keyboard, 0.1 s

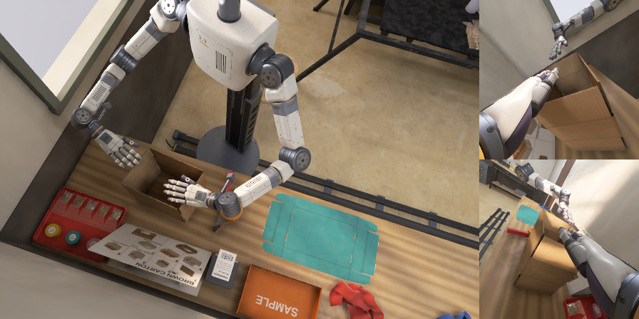R -387 1185 503, 37 92 -15, 69 -38 -61, 30, tips 56 104 74, 27 143 97, 4 153 102, -18 145 98, -40 123 85. L -123 1191 340, -34 91 23, 90 38 -22, 29, tips 55 -104 75, 26 -143 97, 5 -153 102, -18 -145 97, -40 -123 85. Base. Camera 2241, 6 92 38, 100 -6 0

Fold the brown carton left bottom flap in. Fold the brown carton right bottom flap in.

R> a1 f3 s1 k1 q1 x1 L> a2 f3 s2 k1 e1 j1 x1
